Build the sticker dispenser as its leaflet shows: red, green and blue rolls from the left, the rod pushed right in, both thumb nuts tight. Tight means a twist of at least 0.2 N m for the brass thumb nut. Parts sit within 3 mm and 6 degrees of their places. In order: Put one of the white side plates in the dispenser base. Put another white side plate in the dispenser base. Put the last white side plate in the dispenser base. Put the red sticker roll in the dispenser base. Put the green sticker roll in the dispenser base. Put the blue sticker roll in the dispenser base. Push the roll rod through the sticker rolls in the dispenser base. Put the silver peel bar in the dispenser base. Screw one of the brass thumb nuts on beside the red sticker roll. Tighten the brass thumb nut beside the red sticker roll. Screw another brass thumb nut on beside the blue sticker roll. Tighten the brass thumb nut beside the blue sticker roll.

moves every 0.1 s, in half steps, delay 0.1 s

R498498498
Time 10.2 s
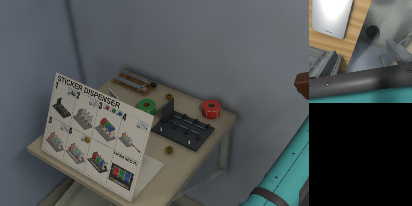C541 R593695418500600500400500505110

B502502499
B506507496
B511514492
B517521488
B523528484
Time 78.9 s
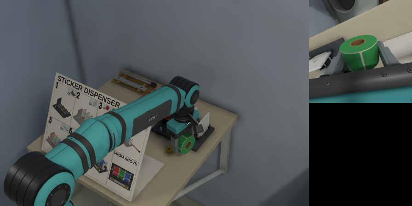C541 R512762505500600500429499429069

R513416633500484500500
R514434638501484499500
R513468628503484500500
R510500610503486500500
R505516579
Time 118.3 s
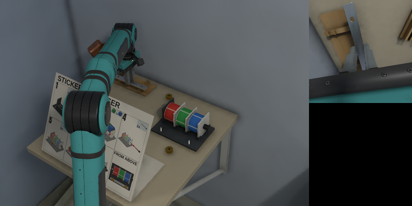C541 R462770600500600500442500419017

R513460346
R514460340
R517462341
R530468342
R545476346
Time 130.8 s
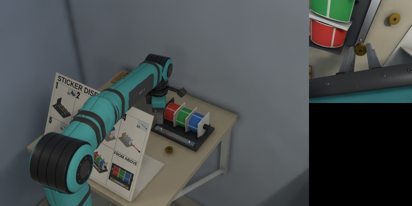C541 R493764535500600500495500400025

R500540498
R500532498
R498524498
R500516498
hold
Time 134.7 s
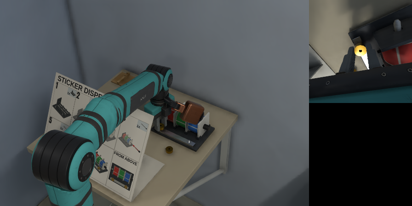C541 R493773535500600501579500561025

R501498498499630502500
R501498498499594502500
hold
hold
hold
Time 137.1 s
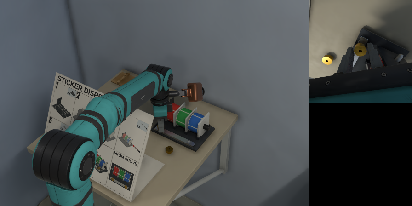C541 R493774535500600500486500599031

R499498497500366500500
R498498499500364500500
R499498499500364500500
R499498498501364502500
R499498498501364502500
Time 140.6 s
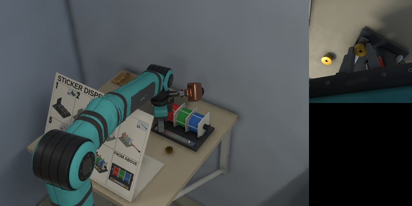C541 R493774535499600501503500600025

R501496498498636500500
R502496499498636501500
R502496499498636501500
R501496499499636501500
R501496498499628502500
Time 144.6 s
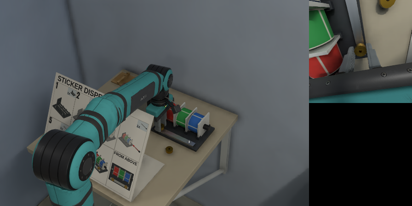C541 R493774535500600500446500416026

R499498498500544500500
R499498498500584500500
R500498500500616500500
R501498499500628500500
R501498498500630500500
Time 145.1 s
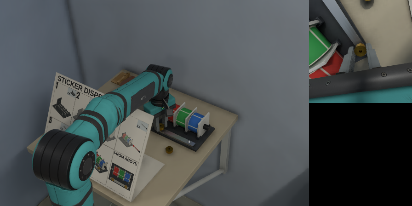C541 R493774535500600500414500449025

R501498498500632500500
R500498498500632500500
R500498500500632500500
R500496500500632500500
R500496500499632498500
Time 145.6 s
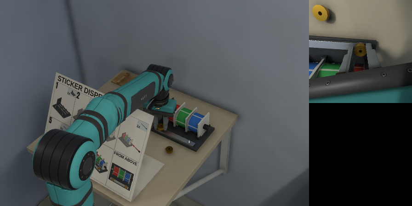C541 R493774535499600500409499540025

R502496499501632497500
R502496499500630497500
R501496498500630497500
R501496498498632499500
R501496498498632499500
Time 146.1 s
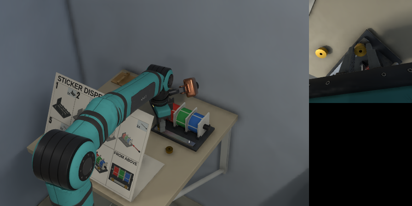C541 R493774535499600500479499598025

R500496498498632500500
R500496498498630500500
R501496498498632501500
R501496497498632501500
R502496499498632501500
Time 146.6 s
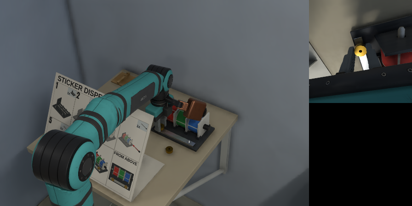C541 R493774535500600501561500580025

R501496498497630500500
R501496498497624501500
R501496498499590502500
hold
hold
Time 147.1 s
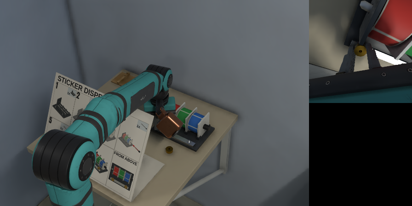C541 R493774535500600500600500499025

R500496498500504500500
hold
hold
hold
R500496498500498500510
R500498498500492500506
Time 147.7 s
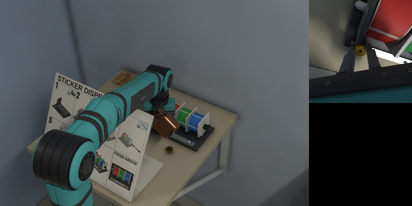C541 R493774535500600500600500495025

R500498498500456500500
R500498498500416500500
R500498498500384500500
R500498498500372500500
R498498499501370498500
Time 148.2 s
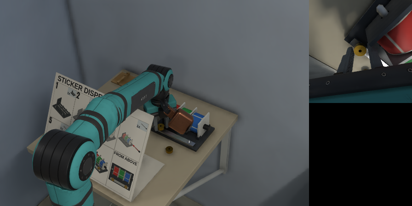C541 R493774535499600500591501541031

R498498499501368498500
R498498499501368498500
R499498498502368499500
R499498498502370499500
R499498498502370499500
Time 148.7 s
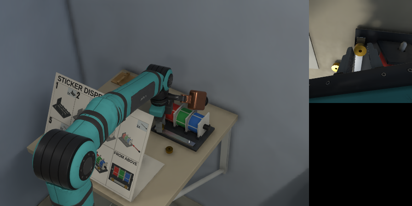C541 R493774535500600500520500598031

R500498498502368500500
R500498498500368500500
R501498498500368500500
R499498497502370501500
R498498499502370501500
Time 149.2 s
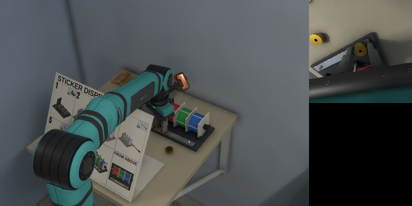C541 R493774535500600500439500579031

R499496499501368501500
R500496500500368500500
R499498498500368500500
R500498498500368500500
R500498498500368502500
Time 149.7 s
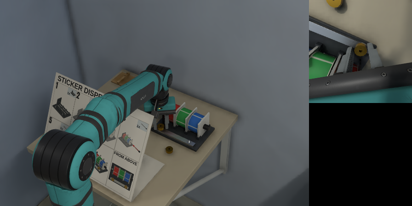C541 R493774535500600500401500487031

R500498498500370502500
R500498500499376502500
R498498499500412500500
R499498499500452500481
hold
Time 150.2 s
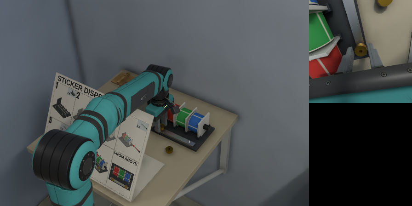C541 R493774535500600500443500418031

R499498498500504500500
R499498498500544500500
R499498498500584500500
R500498500500616500500
R501498499500628500500
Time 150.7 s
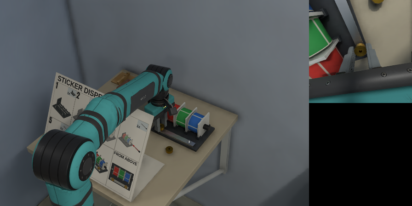C541 R493774535500600500425500434025

R501498498502630501500
R501498498502632501500
R500498498500632500500
R500498498500632500500
R500498498500632500500
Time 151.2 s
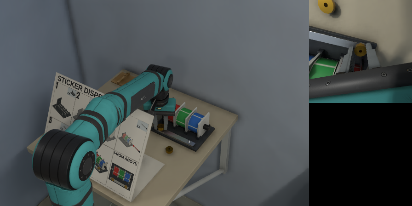C541 R493774535500600500401500513025

R500498500500632500500
R500498500500630500500
R502498499500630500500
R501498498498630499500
R501496498498632499500
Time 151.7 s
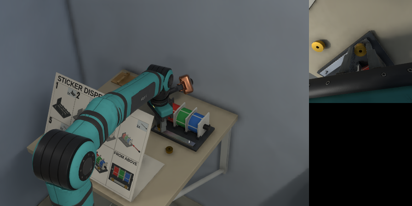C541 R493774535499600500461499592025

R501496498498632499500
R500496498498632500500
R500496498498632498500
R501496498498632499500
R501496497498632501500
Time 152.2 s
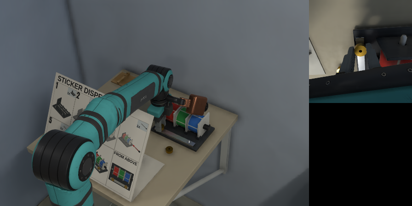C541 R493774535500600501553500585025

R502496499498630501500
R501496498499630502500
R501496498499624502500
R501496498499590502500
hold
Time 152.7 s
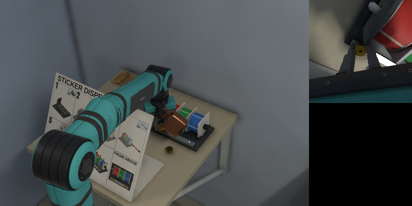C541 R493774535500600501600500509025

hold
R500496498500504500500
hold
hold
hold
R500496498500498500510
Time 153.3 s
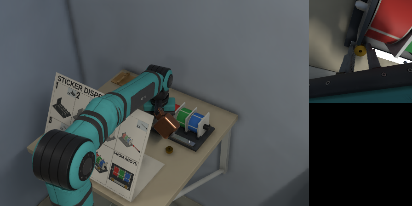C541 R493774535500600500600500495025

R500498498500492500506
R500498498500456500500
R500500498500416500500
R500498498500384500500
R500498498500372500500
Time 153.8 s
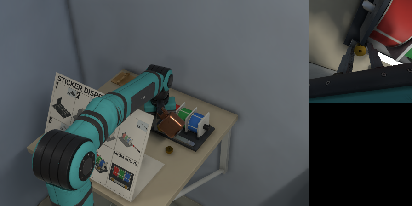C541 R493774535500600500599500515031

R498498499501370498500
R498498499501370498500
R498498499501368498500
R499498498502368499500
R499498498502368499500
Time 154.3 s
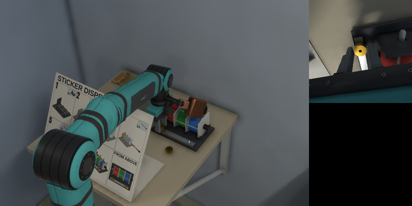C541 R493774535500600500547500588031

R499498498502368499500
R500498498502368500500
R500498498500370500500
R501498498500370500500
R498496499500370500500
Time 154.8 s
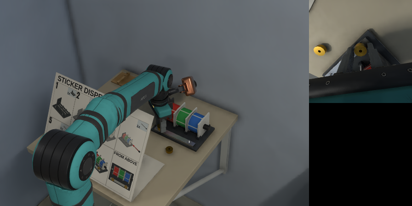C541 R493774535500600500455500589031

R498496499502368501500
R499498499501368501500
R501498497501368502500
R499498498501368502500
R500498498500370500500
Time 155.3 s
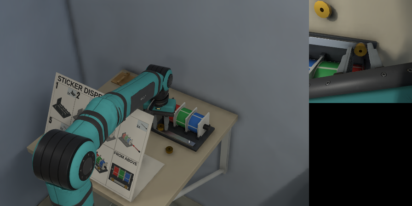C541 R493774535500600500401500515031

R500498498500370500500
R500498498500370500500
R500498500499376502500
R498498499501410503500
R499498499501450501481
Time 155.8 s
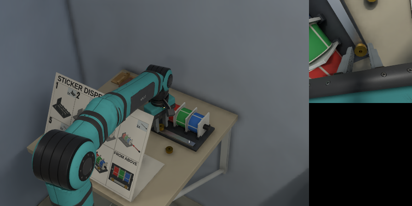C541 R493774535500600500429500429031

R499498498500484500500
R499498498500506500500
R499498498500544500500
R499498498500584500500
R499498498500616500500
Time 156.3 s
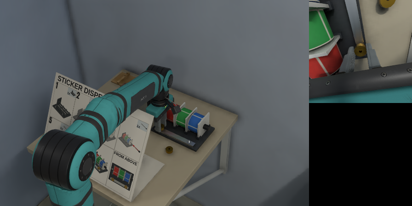C541 R493774535500600500441500419025

R500498500500628500500
R500496500500630500500
R501496498500630500500
R500496498500632500500
R500496498500632500500
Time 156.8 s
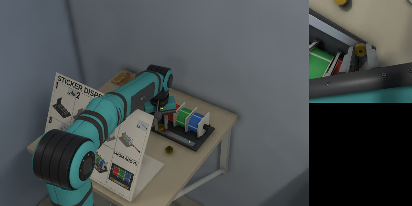C541 R493774535500600500400500494025

R500496500500632500500
R500496500500632500500
R500496500500632500500
R502496499500632500500
R501496498500630500500
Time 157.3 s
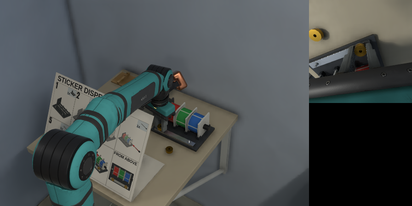C541 R493774535499600500437500578025

R501496498500630500500
R501496498499632498500
R500496498498632498500
R502496498498632498500
R501496498498630501500
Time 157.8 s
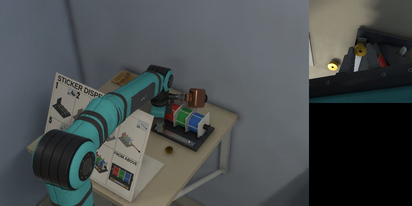C541 R493774535499600501527500596025

R501496497498632501500
R500496497498632501500
R501496498499632502500
R501496498499624502500
R501496498499588502500
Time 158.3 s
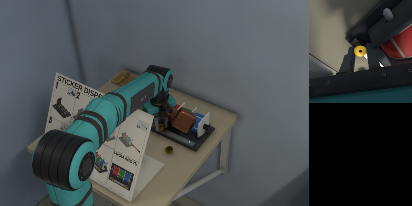C541 R493774535500600501594500534025

R500496498498548502500
hold
hold
R500496498500500500500
hold
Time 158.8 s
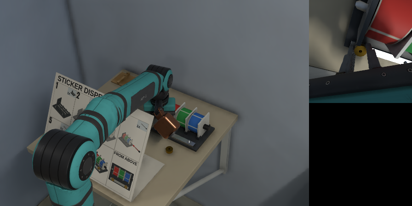C541 R493774535500600500600500495025

hold
R500496498500498500510
R500496498500492500506
R500498498500454500500
R500500498500414500500
R500500498502380500500
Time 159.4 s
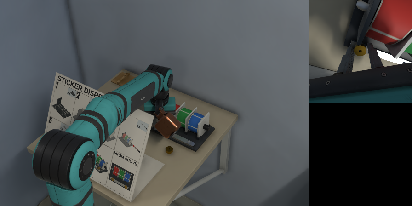C541 R493774535500600500600500501031

R500498498502368500500
R499498497502364501500
R498498499501364498500
R498498499501364498500
R499498498502364499500
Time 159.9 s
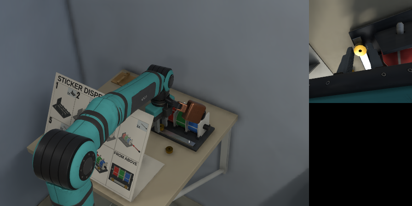C541 R493774535499600500568501574031

R499496498502366499500
R499498498502366499500
R500498498502366500500
R500498498502364500500
R501498498502364501500
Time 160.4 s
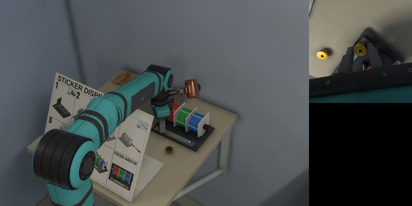C541 R493774535500600500468500595031

R498496499502364501500
R498498499503364500500
R499498498502364499500
R499498498502364499500
R500498498500364500500
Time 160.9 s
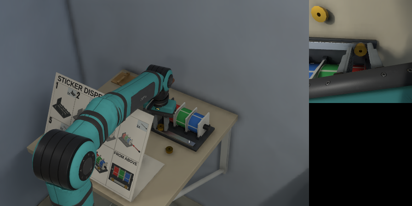C541 R493774535500600500403500525031

R500498498500366502500
R500498498500366502500
R500496500500366500500
R500496500500364500500
R499498499500364500500
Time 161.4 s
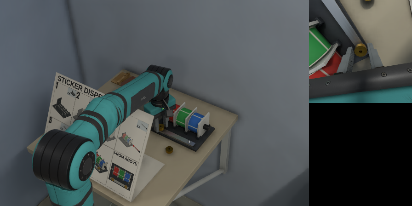C541 R493774535500600500425500434031

R499498498500370500500
R499498498500408500500
R499498498500450500481
R500498498498484500500
R500498498498506500500
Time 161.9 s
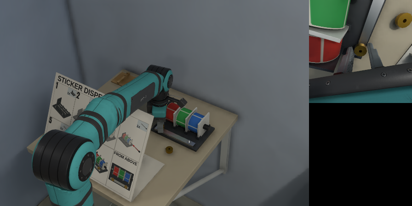C541 R493774535500600501494501400026

R500498498498546500500
R500498498500588500500
R500498498500622500500
R500498498500634500500
R499498498500638500500
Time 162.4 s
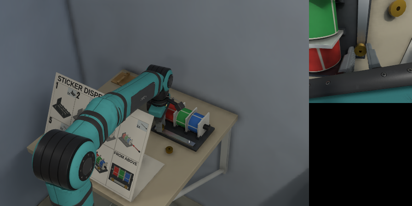C541 R493774535500600500457500409025

R499498498500638500500
R500498500500638500500
R500498500500638500500
R500498500500638500500
R500498500500640500500
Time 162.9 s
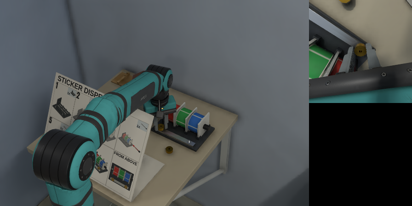C541 R493774535500600500401500486025

R500498500502640500500
R500498500502640499500
R502498499502638499500
R502498499500638500500
R501498498500638500500
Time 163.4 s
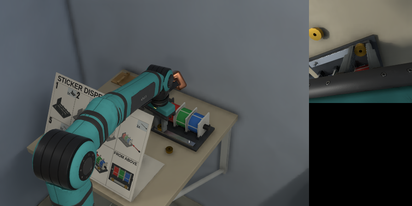C541 R493774535499600500436499577025

R501498498498638499500
R501498498499638498500
R500498498498638498500
R502498498498640500500
R501498497498634501500
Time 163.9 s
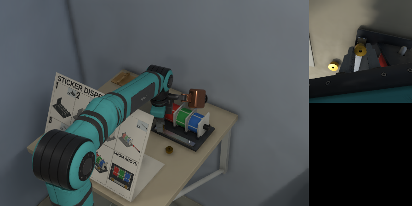C541 R493774535500600501529500596025

R501498497498598501500
hold
R500498500500518500500
hold
hold
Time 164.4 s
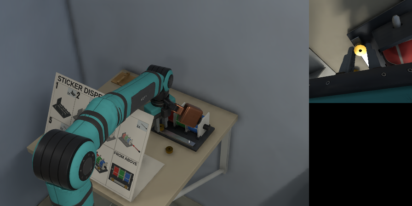C541 R493774535500600500579500561026

hold
R500498500500510500500
R500498500500518500500
R500498500500518500500
hold
hold
